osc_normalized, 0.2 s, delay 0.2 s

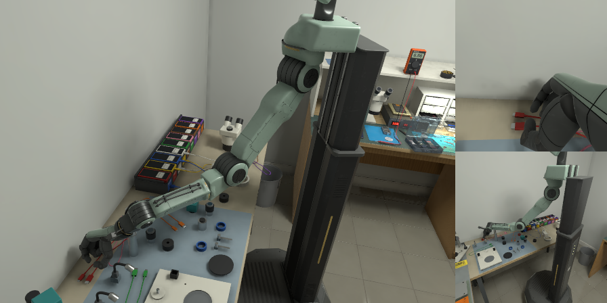R 770 318 811, 27 36 -89, 80 -60 0, 5, tips 22 39 129, 24 74 131, 8 52 90, -13 48 80. Base. Camera 456 1127 1745, -11 -85 -52, -99 9 6

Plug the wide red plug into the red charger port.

[-0.001, 0.000, -0.006, 0.000, 0.000, 0.000, 0.92, 0.000, 0.000, 0.000, 0.000, 0.000, 0.000, 0.000, 0.000, 0.000, 0.000, 0.000, 0.000, 0.000, 0.000, 0.000]
